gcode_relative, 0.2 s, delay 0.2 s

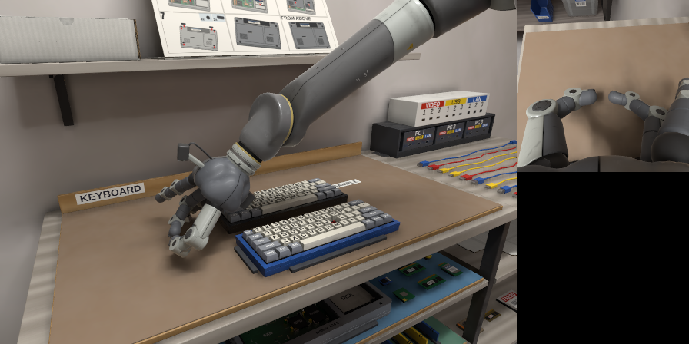R 647 67 43, 39 59 -71, 84 -54 1, 17, tips 0 -22 158, 30 124 157, 0 19 160, -30 127 154. Base. Camera 203 349 352, 61 -71 -35, -76 -65 -2

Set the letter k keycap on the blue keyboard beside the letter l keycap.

G91 G1 X-11.2 Y13.1 Z-0.1
M100 (ring) 0.0 -3.0 3.4
